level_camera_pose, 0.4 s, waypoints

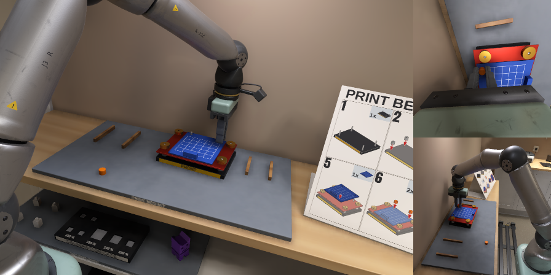R 72 345 668, 0 100 0, -33 0 -95, 15. Camera 1261, 4 46 88, 100 -9 0
R518586417500600500467500405015

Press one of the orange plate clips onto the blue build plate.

R517587417500600500467499406000
